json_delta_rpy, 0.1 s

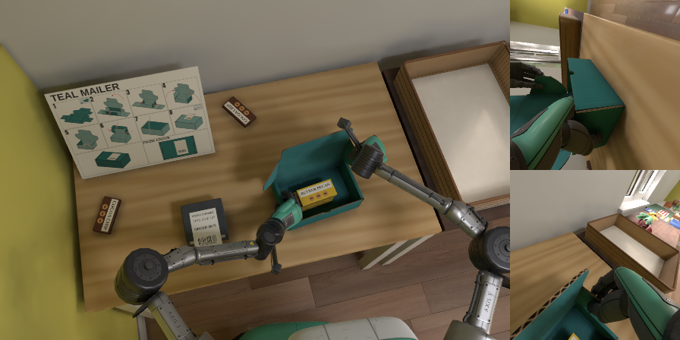R 630 -127 976, 17 29 -94, 56 -81 -14, 3, tips 14 38 124, 20 56 125, 3 55 125, -12 54 121, -28 52 110. L 529 71 838, 66 20 -72, -29 96 0, 4, tips 14 -36 124, 20 -55 125, 4 -55 125, -13 -56 122, -28 -55 109. Base. Camera 134 163 2121, 37 -1 -93, -3 -100 0

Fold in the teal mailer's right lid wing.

{"right": {"position": {"x": 2.2, "y": -3.0, "z": -0.2}, "rotation": {"roll": 0.0, "pitch": 0.3, "yaw": 3.7}, "grip": 0.19, "thumb": {"thumb_x": 0.0, "thumb_y": -6.1, "thumb_z": -0.3}, "index": {"index_x": 0.0, "index_y": 6.2, "index_z": -0.2}, "middle": {"middle_x": -0.1, "middle_y": 6.2, "middle_z": -1.2}, "ring": {"ring_x": 0.0, "ring_y": 4.5, "ring_z": 0.0}, "little": {"little_x": 0.0, "little_y": 8.6, "little_z": 0.0}}, "left": {"grip": 0.00}}
